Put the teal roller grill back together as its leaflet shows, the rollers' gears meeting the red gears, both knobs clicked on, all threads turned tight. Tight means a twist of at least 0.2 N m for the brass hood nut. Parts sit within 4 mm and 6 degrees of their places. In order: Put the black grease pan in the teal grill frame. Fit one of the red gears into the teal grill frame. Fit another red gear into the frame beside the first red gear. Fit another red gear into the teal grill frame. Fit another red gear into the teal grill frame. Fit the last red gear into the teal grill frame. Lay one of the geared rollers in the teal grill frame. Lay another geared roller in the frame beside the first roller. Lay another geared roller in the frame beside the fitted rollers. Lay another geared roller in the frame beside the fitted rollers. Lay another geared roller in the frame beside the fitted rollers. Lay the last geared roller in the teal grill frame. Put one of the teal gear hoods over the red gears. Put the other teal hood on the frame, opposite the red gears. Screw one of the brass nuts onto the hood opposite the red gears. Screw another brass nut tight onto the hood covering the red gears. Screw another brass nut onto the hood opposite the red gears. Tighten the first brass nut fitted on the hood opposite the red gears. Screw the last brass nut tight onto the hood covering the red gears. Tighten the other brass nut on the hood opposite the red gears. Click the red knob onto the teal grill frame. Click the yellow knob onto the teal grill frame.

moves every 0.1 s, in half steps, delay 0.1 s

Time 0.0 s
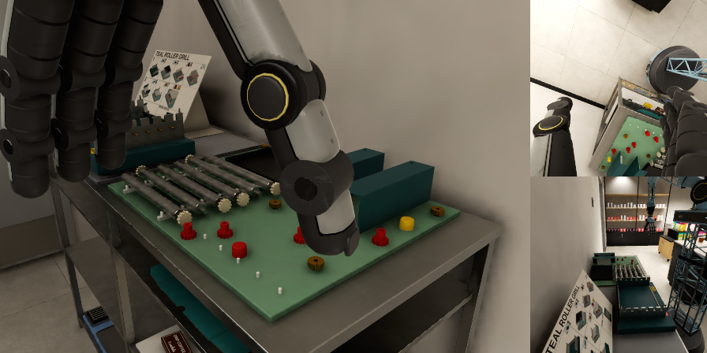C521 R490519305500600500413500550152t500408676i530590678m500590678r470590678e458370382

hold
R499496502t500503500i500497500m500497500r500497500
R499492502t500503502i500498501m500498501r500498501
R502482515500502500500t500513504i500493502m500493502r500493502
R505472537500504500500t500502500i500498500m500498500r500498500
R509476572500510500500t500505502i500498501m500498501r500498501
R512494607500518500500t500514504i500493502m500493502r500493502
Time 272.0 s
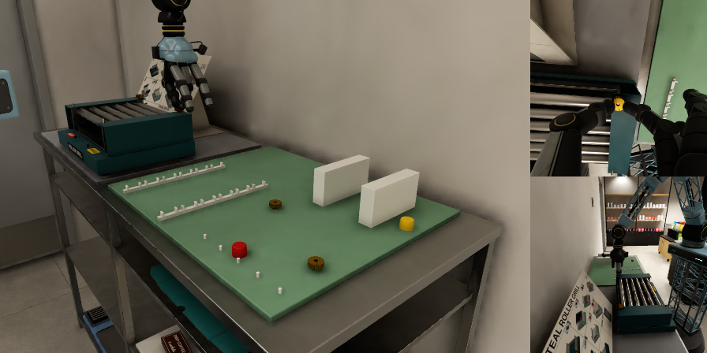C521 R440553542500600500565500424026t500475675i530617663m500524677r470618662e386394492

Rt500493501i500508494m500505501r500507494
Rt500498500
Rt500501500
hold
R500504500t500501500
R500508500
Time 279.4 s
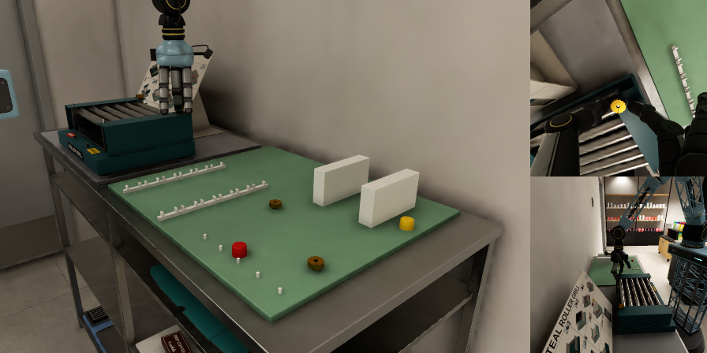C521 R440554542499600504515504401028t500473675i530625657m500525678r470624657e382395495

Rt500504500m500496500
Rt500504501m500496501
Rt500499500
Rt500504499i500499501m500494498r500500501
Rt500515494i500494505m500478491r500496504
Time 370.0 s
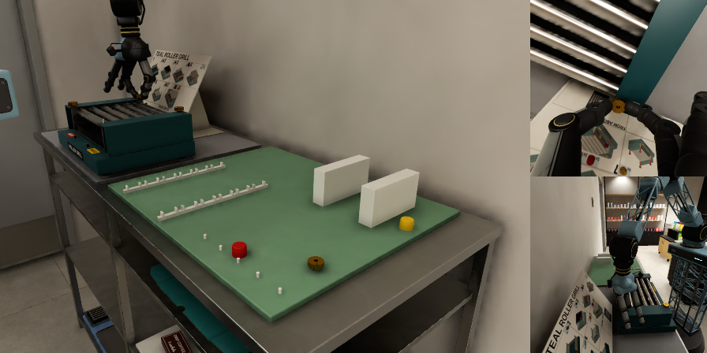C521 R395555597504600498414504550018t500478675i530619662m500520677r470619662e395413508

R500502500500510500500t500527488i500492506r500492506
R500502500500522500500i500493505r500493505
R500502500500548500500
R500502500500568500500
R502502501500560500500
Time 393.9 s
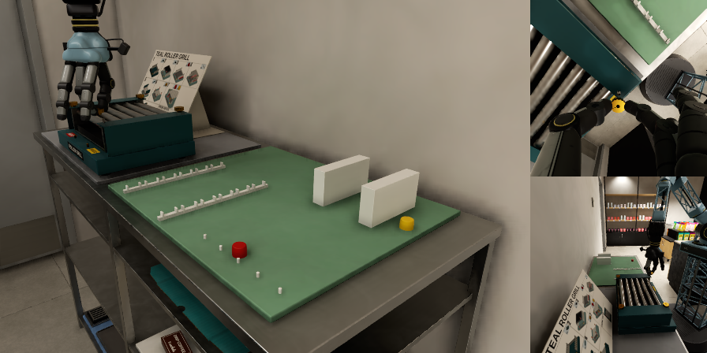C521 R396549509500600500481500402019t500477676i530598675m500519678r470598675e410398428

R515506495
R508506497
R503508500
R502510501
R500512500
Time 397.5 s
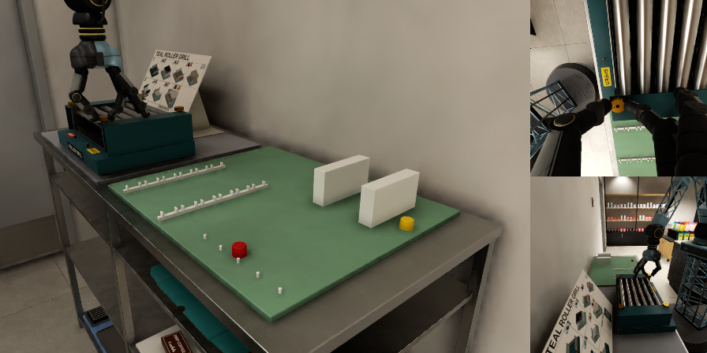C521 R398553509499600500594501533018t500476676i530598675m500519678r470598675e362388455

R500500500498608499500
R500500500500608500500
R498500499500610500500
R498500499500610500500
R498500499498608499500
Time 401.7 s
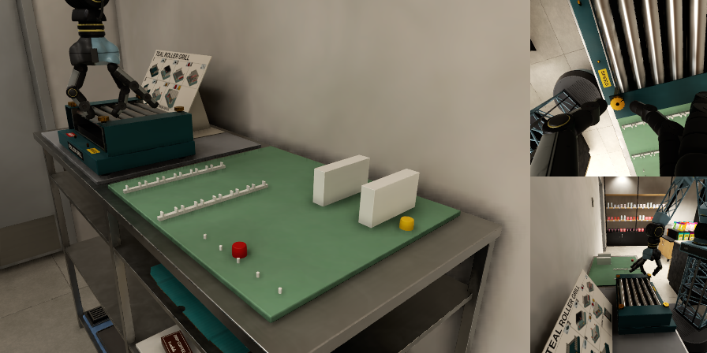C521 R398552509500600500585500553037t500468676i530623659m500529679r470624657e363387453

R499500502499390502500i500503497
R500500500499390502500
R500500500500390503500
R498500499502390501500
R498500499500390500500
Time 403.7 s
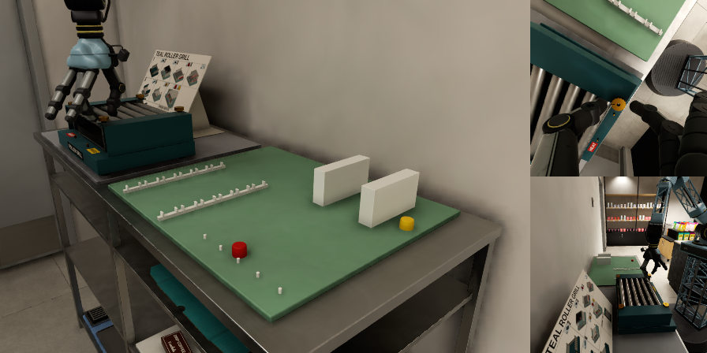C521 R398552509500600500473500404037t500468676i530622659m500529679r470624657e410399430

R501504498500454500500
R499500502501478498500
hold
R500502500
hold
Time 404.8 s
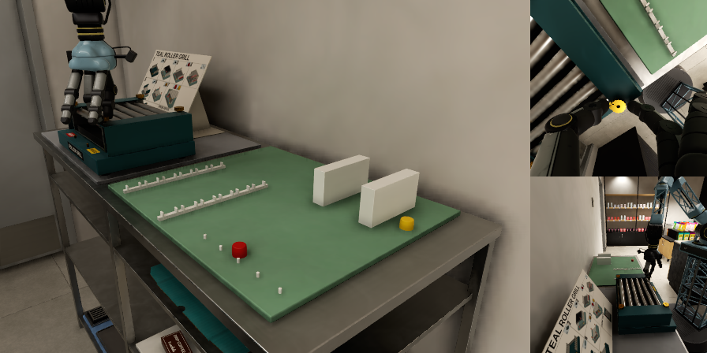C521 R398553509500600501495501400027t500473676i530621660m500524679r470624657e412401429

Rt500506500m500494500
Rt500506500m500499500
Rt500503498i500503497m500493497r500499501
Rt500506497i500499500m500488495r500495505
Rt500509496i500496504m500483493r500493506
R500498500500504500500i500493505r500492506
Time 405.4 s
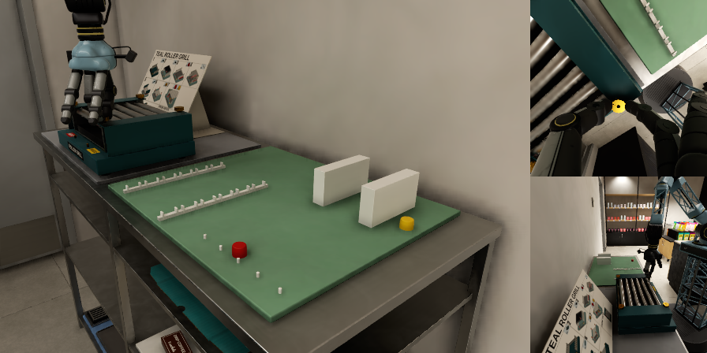C521 R398553509500600501495501400019t500477676i530618663m500520678r470622659e412401429

R500498500500510500500i500494504r500491507
R500498500500530500500t500510497i500492505r500494505
R499498502500560500500i500492505r500497502
R499498502500584500500i500492505r500498501
R499498502500596500500i500492505r500498501
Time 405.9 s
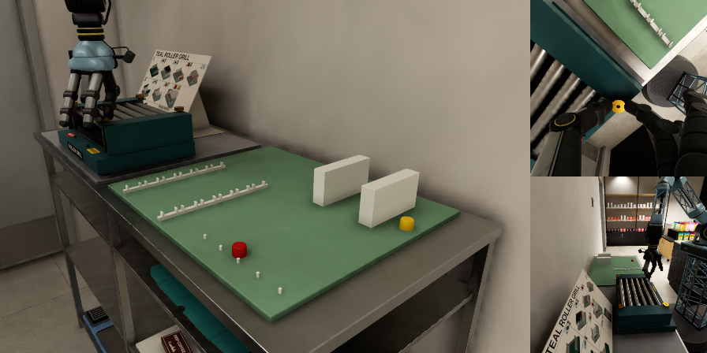C521 R398553509500600500466500406018t500478676i530607670m500520678r470609670e407398432

R499498502500600500500t500509497i500493504r500496502
R499498502500602500500r500495503
R499498502500604500500
R499498502500604500500i500497501r500495503
R497498503500606500500
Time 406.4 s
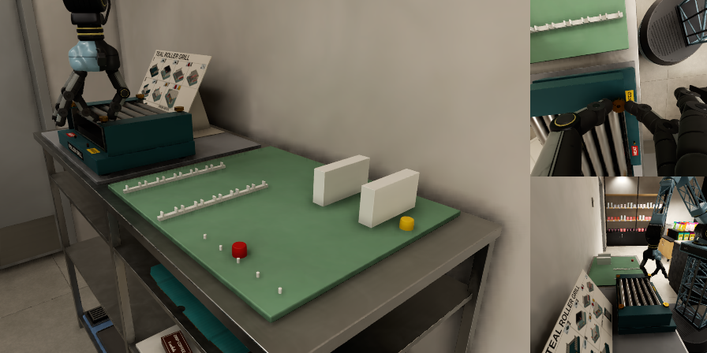C521 R398553509500600500405500470018t500478676i530600674m500520678r470604673e395392438

R499500504500608500500
R499498504500610500500i500497501r500499500
R500498503500610500500
R500500503501610498500r500499500
R502500504501612498500r500497501
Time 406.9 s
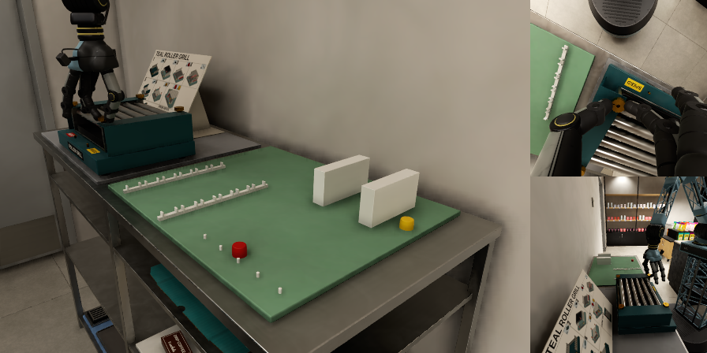C521 R398553509500600500422500562018t500478676i530595676m500519678r470600674e383389444

R502498504500612500500
R502498504500612500500r500496502
R503500503500612500500
R502500501500610500500
R502500501500610500500
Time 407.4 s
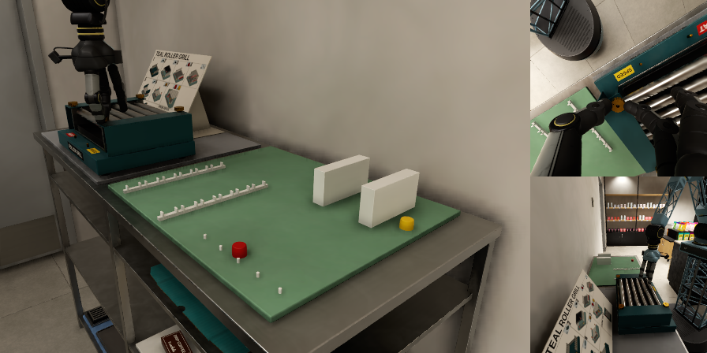C521 R398553509500600500510500599018t500477676i530595676m500519678r470596676e372388450

R502500501500612500500
R503500500500612500500
R503500500500610500500
R501500498498610499500
R501500498498612499500
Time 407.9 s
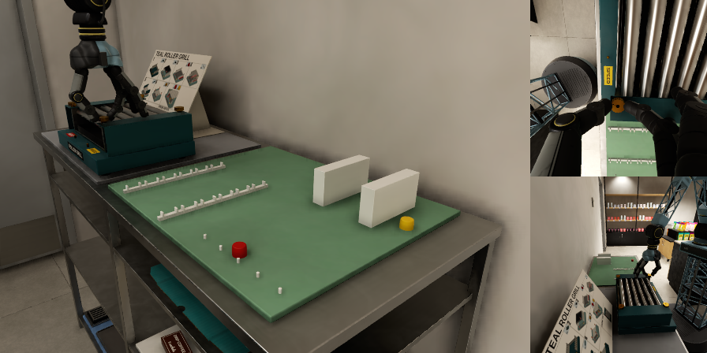C521 R398553509499600500589501545018t500477676i530595676m500519678r470595676e362388456

R500500500498612499500
R498500499501610498500
R498500499501610498500
R498500499500610500500
R498500499500610500500
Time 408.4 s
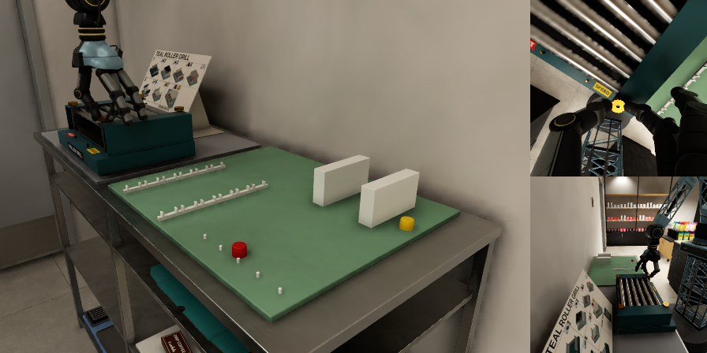C521 R398553509499600501586501449018t500477676i530595676m500519678r470595676e351390461

R498500499498608499500
R497500500498606499500
R497500500500604500500
R497500500500604500500
R497500500500604500500
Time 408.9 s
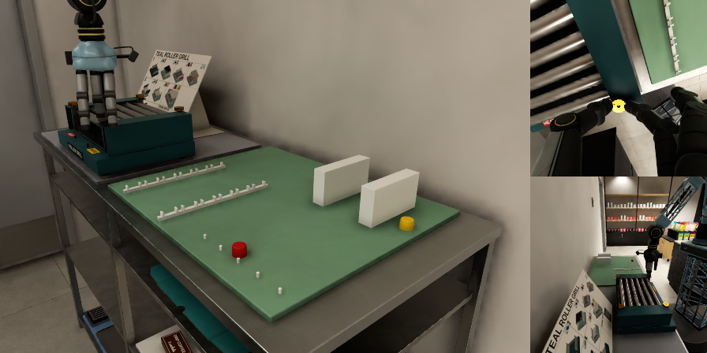C521 R398553509500600501508501400018t500478676i530595676m500520678r470595676e338394467

R497500500500602500500
R497500500500598500500
R496500502499590502500
R496500502499564502500
R496500502500536500500
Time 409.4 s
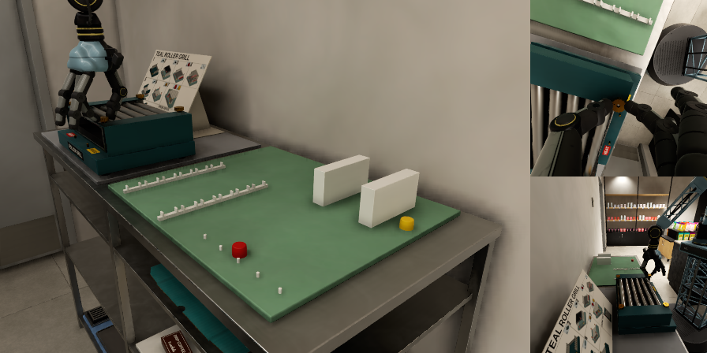C521 R398553509500600501429501429018t500478676i530595676m500520678r470595676e327399473

hold
hold
hold
R499500502t500505498m500492497
R499498502499500502500t500501500m500499500
Rt500499500m500501500
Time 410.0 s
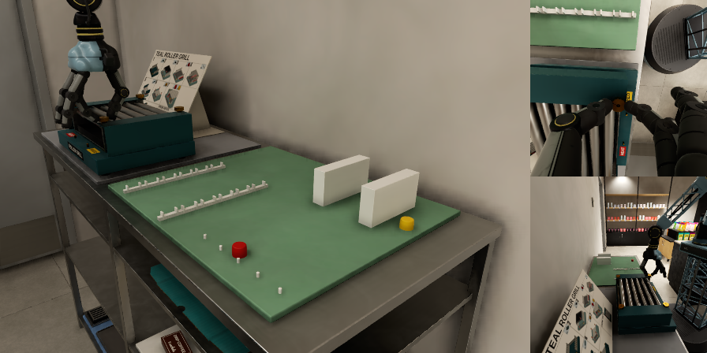C521 R398553509501600501422501437019t500478676i530595676m500520678r470595676e326400474

R497500500500498500500
R498500499500490500500t500499500m500501500
R501498498500480500500t500499500
R501496498500454500500t500495500m500504500
R501494498500426500500t500492500i500514493m500508500r500514492
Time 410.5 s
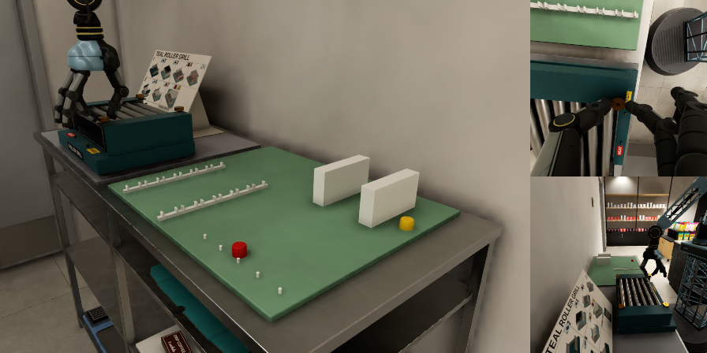C521 R398553509500600501429501430022t500476676i530595676m500522678r470595676e328398472

R501492498500404500500t500493500i500520489r500520488
R503494500500396500500t500496500i500522486r500521487
R502498501500394500500i500515489r500516489
R500500500500394500500i500511491r500511491
R501498498500392500500i500507494r500507494
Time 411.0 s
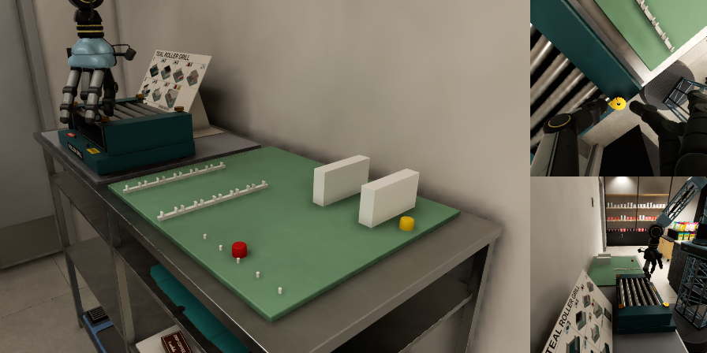C521 R398552509500600500508500400037t500469676i530618662m500529678r470619662e340392465

R501498498500392500500
R502498501502392501500
R502500501500392500500i500501499r500501499
R502500501500390500500
R500500500500390500500
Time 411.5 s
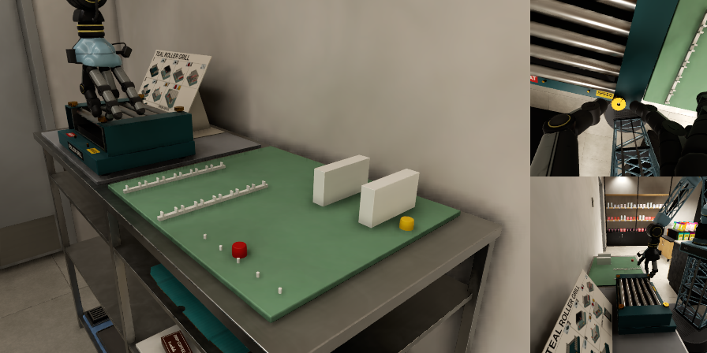C521 R398552509500600500587500451037t500469676i530624657m500529678r470624657e352389459

R500500500499390502500i500501500
R500500500499392502500
R500500500499392502500
R500498500502392501500
R500498500502390501500
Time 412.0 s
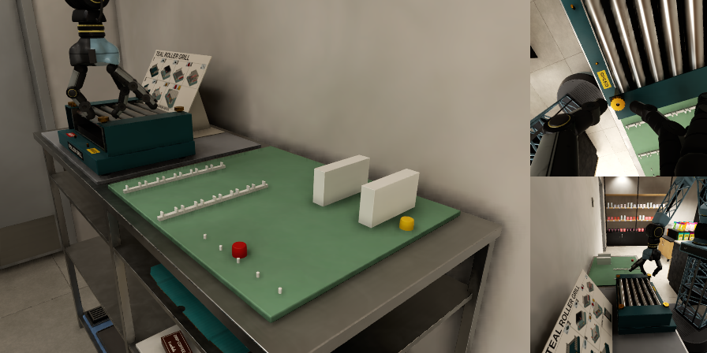C521 R398552509500600499589500546037t500469676i530625657m500529678r470624657e363387454

R500500500500390500500
R499500502500392500500
R499500502499392502500
R500500500499392502500
R501500498500390500500
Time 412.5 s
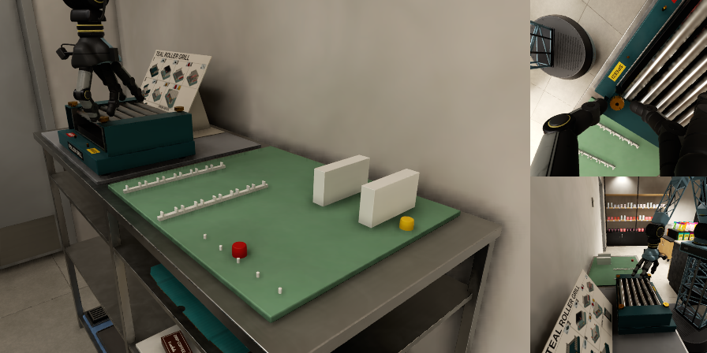C521 R398552510500600499510501599037t500469676i530625657m500529678r470624657e373387448

R498500499502390501500
R498500499500390500500
R500500497499392502500
R500500500499392502500
R501500498500392500500
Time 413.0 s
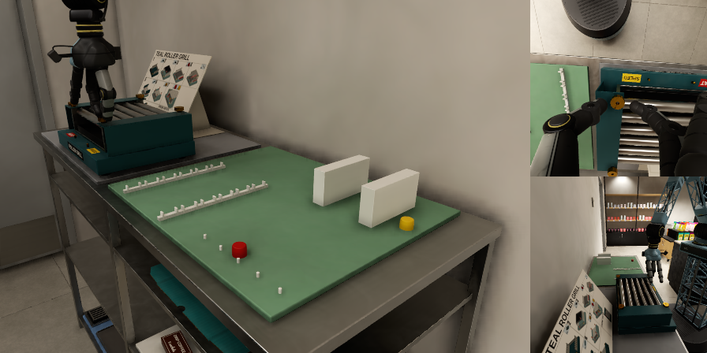C521 R397552509500600499422501563037t500469676i530625657m500529678r470624657e384389443

R501500498500390500500
R498500499500392500500
R500500500499392502500
R501502498499392502500
R501502498500392500500
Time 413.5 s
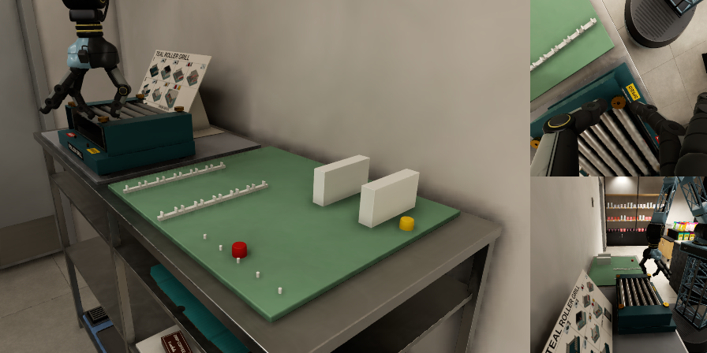C521 R397552509501600500404500470037t500469676i530625657m500529678r470624657e396392437

R501502498502394501500
R500504497500396500500
R501506498500402500500
R500508500499412502500
R502506501499438502500
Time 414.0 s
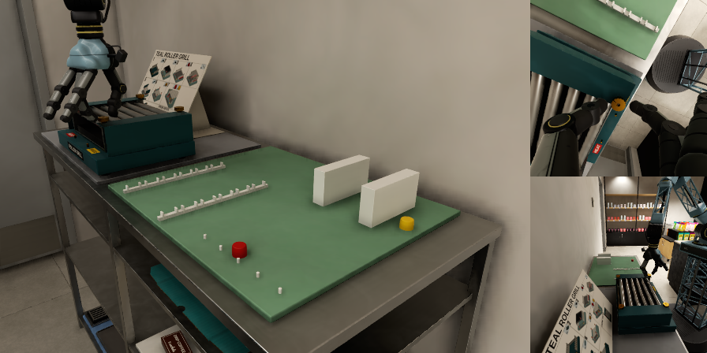C521 R398553509500600500466501406037t500469676i530625657m500529678r470624657e408398431

R502504501500466500500
hold
hold
hold
hold
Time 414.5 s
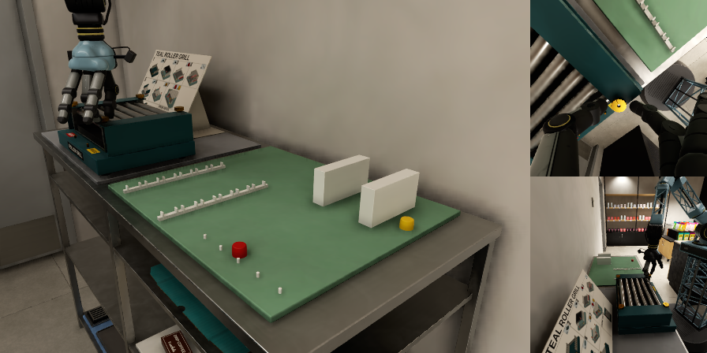C521 R398553509500600500488500401037t500469676i530625657m500529678r470624657e411400430

Rt500505500m500496500
Rt500506500m500494500
Rt500506500
Rt500506500m500494500
Rt500506500m500494500
Rt500506500m500494500
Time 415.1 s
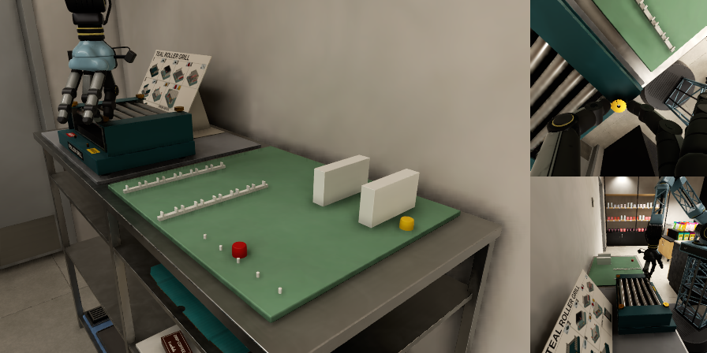C521 R398553509500600500488500401023t500476676i530625657m500523678r470624657e410400430

Rt500503500m500499500
Rt500504498i500499501m500494497r500499501
Rt500507497i500496504m500488495r500494505
Rt500510496i500492507m500483494r500493506
R500500500500502500500i500491507m500485494r500492506
R500500500500508500500i500492507m500484494r500492506
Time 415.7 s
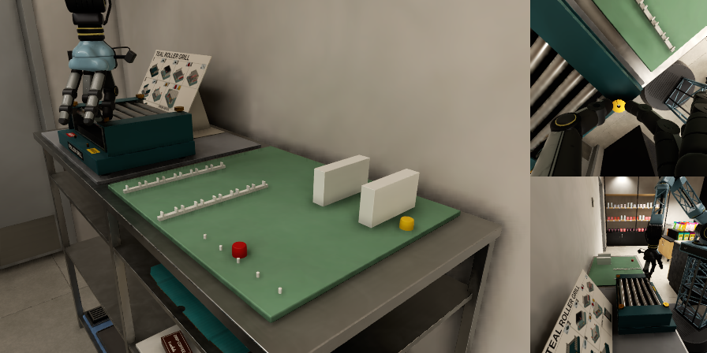C521 R398553509500600500488500401018t500478676i530618663m500520678r470618662e410400430

R500500500500528500500i500492506r500492506
R500500500500558500500i500492505r500492505
R498500499500582500500i500492505m500485495r500492505
R500500500500596500500i500493504r500492505
R500500500500602500500i500492504r500492505
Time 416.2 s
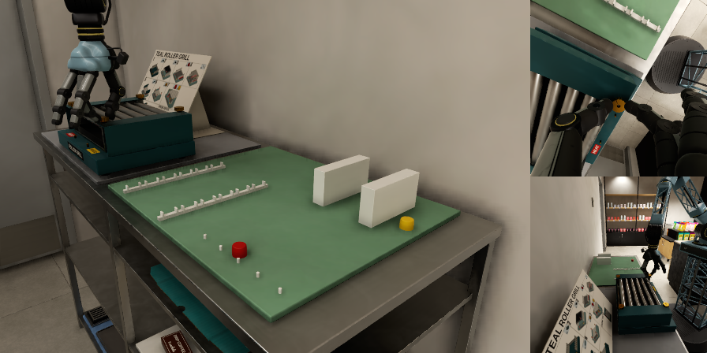C521 R398553509500600500438500422018t500478676i530606671m500520678r470606670e403396434

R499500502500604500500i500493504r500492505
R499500502501606498500i500493503r500492504
R499500502501606498500i500494503
R499500502500606500500
R499500502500606500500i500497501r500497501
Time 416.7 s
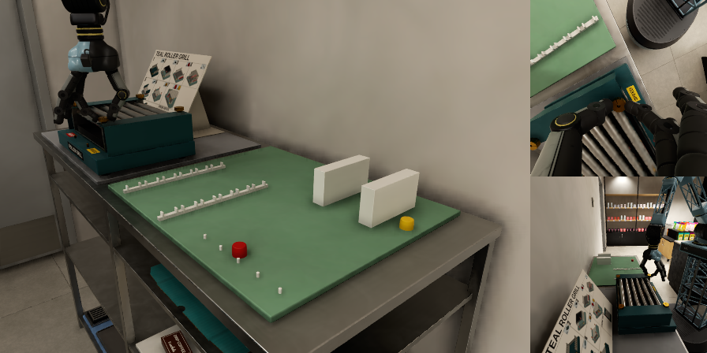C521 R398553509500600500400500505018t500478676i530597676m500520678r470596676e390391440

R500500503500606500500
R500500503500608500500
R500500503500608500500
R500500503500608500500
R500500503500606500500
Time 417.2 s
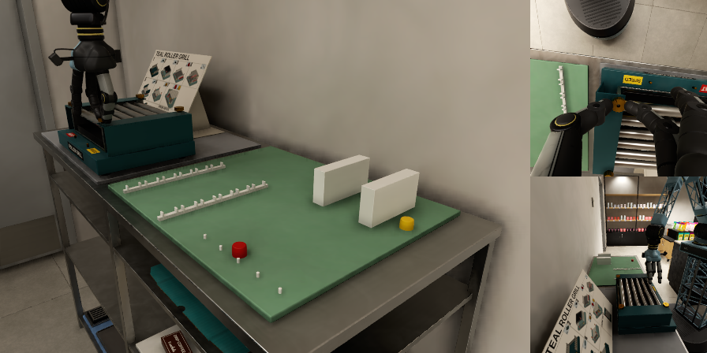C521 R398553509500600500447500585018t500478676i530595676m500520678r470594676e379389446

R502500501500606500500
R502500501500608500500
R502500501500608500500
R502500501500606500500
R502500501500606500500
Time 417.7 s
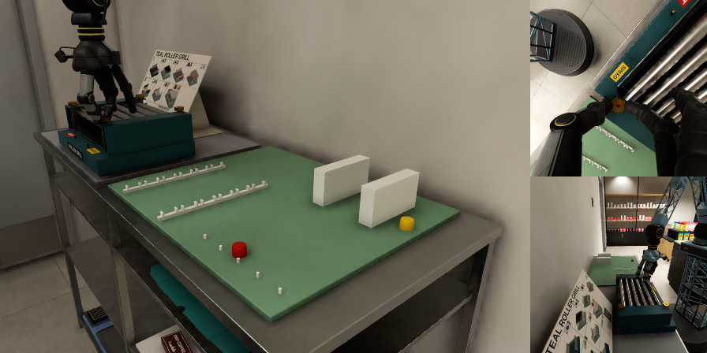C521 R398553509499600500540500592018t500478676i530595676m500519678r470594676e369388451

R500500500498608499500
R500500500498608499500
R500500500500606500500
R500500500501606498500
R500500500500608500500
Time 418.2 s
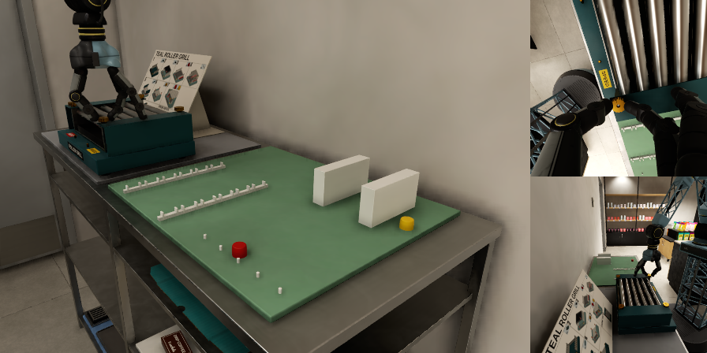C521 R398553509499600500598501520018t500478676i530595676m500519678r470594676e359389457

R500500500498608499500
R498502499500604500500
R498500499500596500500
R498500499500574500500
R500500500498544499500
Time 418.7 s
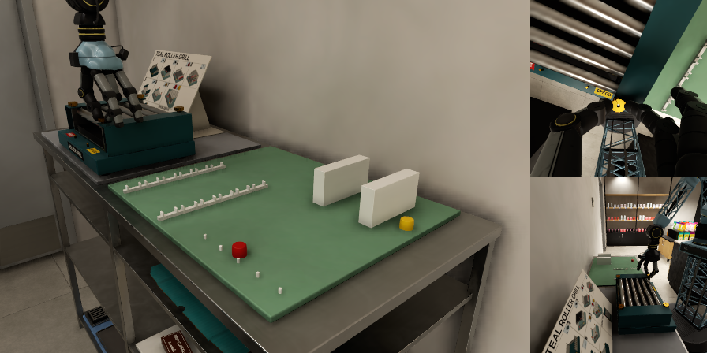C521 R398553509499600501578501438018t500478676i530595676m500520678r470594676e349390462

R498500499498520499500
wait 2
R500500500500500500500t500507497m500489496
Rt500503499m500496499
R500498500t500499500m500501500
hold
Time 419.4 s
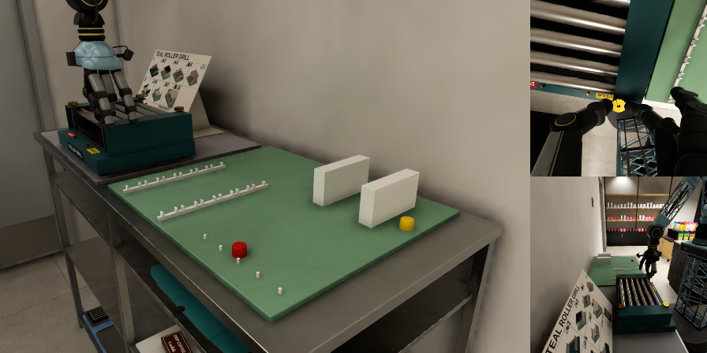C521 R398553509500600500572500431019t500478676i530595676m500521678r470594676e348391463

R498500499500496500500t500499500
R500500500500488500500t500499500m500500499
R500502500500474500500t500496500m500502500
R500502500500462500500t500492500i500510495m500507500r500510495
R501502498500468500500i500517491m500509500r500517491
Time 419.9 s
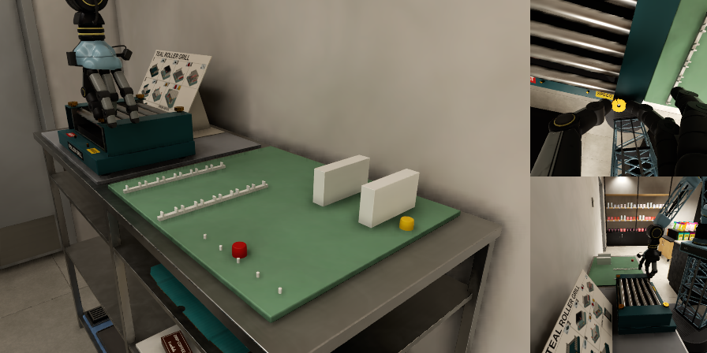C521 R398554509500600500580500441024t500475676i530595676m500523678r470594676e350390462

R501502498500480500500i500517491m500506500r500517491
Ri500516489m500502500r500516490
Ri500514490r500514489
Ri500511491r500511491
Rr500508494
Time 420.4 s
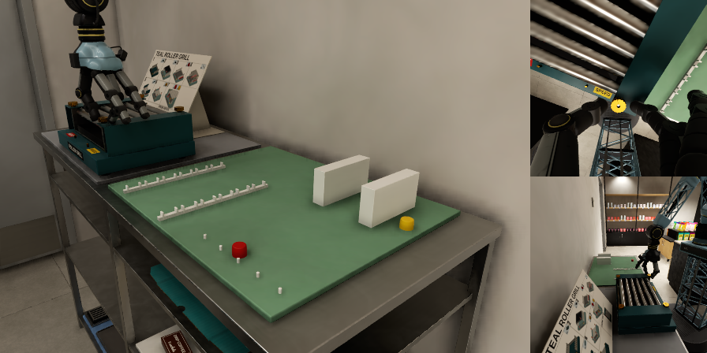C521 R398554509500600500587500451037t500469676i530620661m500530678r470619662e351390461

Rt500502500i500502498m500498500
Rt500505500m500494500
hold
Rt500505500m500494500
Rt500505500m500494500
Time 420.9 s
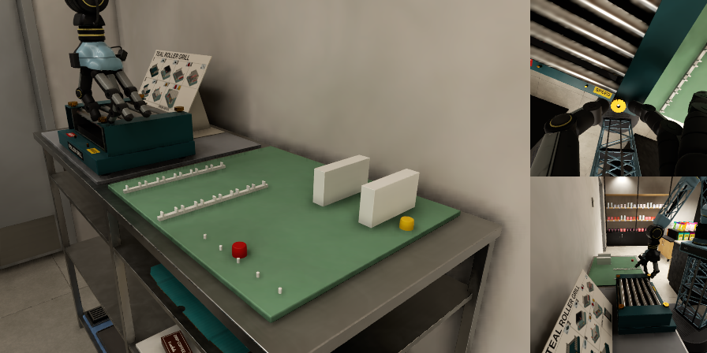C521 R398554509500600500587500451028t500473676i530621660m500525678r470624657e351390461

Rt500505500m500494500
Rt500505500m500494500
Rt500503499m500494498
Rt500510496i500499500m500483493r500496504
Rt500517493i500496503m500473488r500493506
Rt500519492i500493506m500471486r500493506
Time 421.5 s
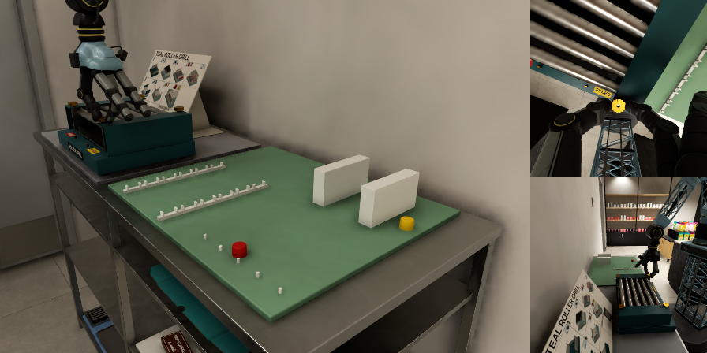C521 R398554509500600500587500451019t500477676i530619662m500520678r470623659e351390461

R500500500500508500500t500519492i500494504m500471486r500492506
R500500500500522500500i500495503r500492506
R500500500500550500500i500496503r500492506
R499500502500572500500i500492505r500492505
R497500500500562500500r500492505
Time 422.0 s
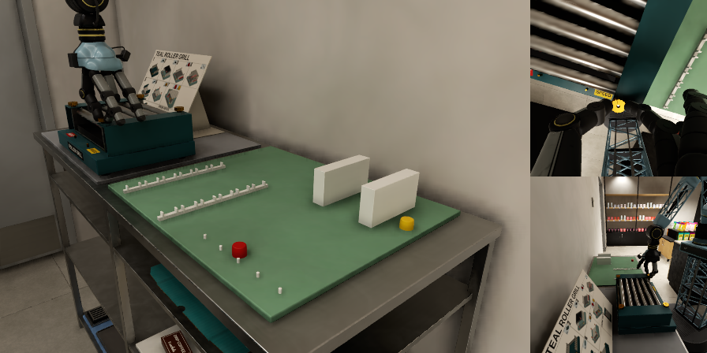C521 R398554509500600500573500431017t500478675i530610669m500519678r470611668e347391464

R497500500500538500500t500518493i500497502
R500500500500516500500i500497501r500493504
hold
hold
R500500500500506500500i500496502r500497501
